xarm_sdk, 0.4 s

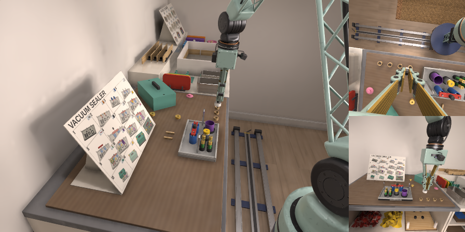R 375 -549 140, 1 -2 -100, -1 100 -2, 10. Base. Camera 383 480 674, 17 -82 -55, -98 -22 2
arm.set_servo_cartesian([374.6, -548.9, 140.4, -178.7, 0.5, -179.2])
arm.set_gripper_position(50)
base.move(0.0, 0.0, 0.0)

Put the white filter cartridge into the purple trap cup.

arm.set_servo_cartesian([390.1, -441.4, 158.1, -180.1, 0.1, -179.2])
arm.set_gripper_position(38)
base.move(0.0, -0.1, 0.0)
